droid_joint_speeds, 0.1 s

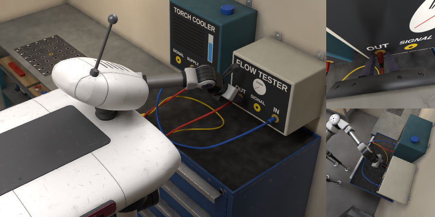R joints -81 107 84 109 100 51 -42, 820 191 1108, 72 2 -69, 3 -100 1, 32. Torso joints 664. Base. Camera -299 -837 2143, 49 65 -58, 79 -62 -2

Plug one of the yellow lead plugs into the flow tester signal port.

[0.00, 0.00, 0.00, 0.00, 0.00, 0.00, 0.00, 0.71, 0.000, 0.000, 0.000, 0.00]
